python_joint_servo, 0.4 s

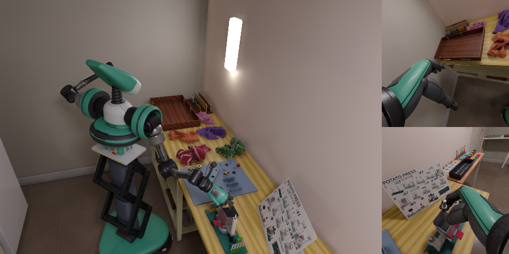R joints 2 19 115 108 26 -83 19, -42 -748 1073, 61 -27 -74, -40 -91 0, 5, tips 15 36 124, 24 53 125, 6 58 125, -10 42 56, -22 42 51. L joints 31 80 -1 129 78 -90 38, 394 314 1250, 0 0 -100, -100 0 0, 96, tips 15 12 123, 21 -106 124, 4 -106 125, -13 -107 122, -28 -104 102. Torso joints 388. Base. Camera -960 -1010 2044, 75 41 -52, 50 -86 4
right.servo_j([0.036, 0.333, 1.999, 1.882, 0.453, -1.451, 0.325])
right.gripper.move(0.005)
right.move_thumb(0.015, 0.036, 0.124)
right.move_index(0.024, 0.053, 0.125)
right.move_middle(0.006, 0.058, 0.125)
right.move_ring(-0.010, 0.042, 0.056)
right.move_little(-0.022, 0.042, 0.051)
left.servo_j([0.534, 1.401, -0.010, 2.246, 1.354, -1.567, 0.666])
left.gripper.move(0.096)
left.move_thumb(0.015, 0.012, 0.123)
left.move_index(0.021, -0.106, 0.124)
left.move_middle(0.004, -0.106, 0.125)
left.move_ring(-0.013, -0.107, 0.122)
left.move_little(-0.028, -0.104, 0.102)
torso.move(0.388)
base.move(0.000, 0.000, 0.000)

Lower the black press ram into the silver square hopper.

right.servo_j([0.030, 0.348, 1.998, 1.891, 0.450, -1.473, 0.340])
right.gripper.move(0.000)
right.move_thumb(0.018, 0.055, 0.117)
right.move_index(0.022, 0.045, 0.121)
right.move_middle(0.005, 0.050, 0.121)
right.move_ring(-0.010, 0.043, 0.056)
right.move_little(-0.021, 0.041, 0.052)
